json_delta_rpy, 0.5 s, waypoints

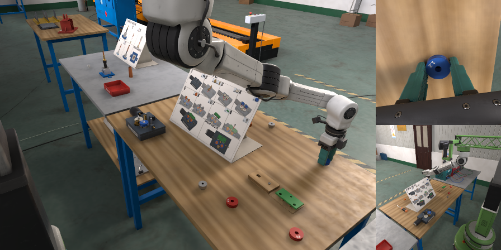R 931 -95 16, 0 1 -100, 100 4 0, 39. Base. Camera 15 -512 695, 47 71 -52, 84 -55 0

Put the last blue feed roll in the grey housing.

{"arm": {"position": {"x": -0.4, "y": 0.5, "z": -0.4}, "rotation": {"roll": 0.0, "pitch": -0.1, "yaw": 0.0}, "grip": 0.30}}
